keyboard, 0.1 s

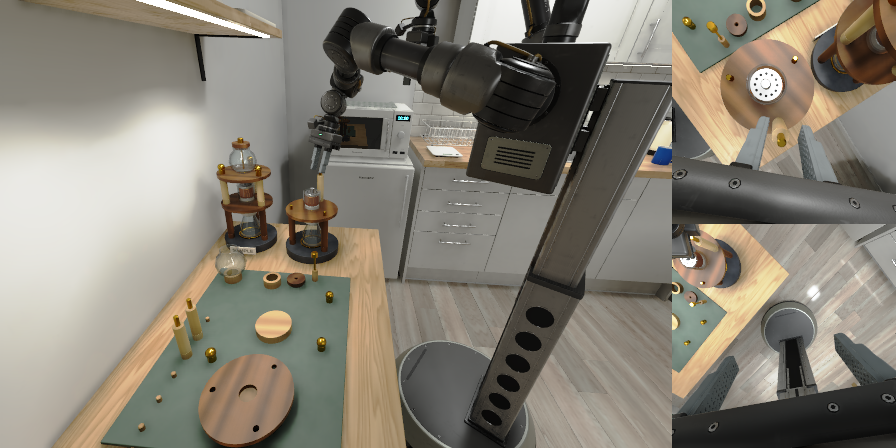R 242 35 996, 0 100 0, 61 0 79, 110. L -50 310 980, -23 95 -19, -66 0 75, 35. Base. Camera 1361, 2 47 88, 100 -3 0

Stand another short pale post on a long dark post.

L> a16 r4 s15 z7
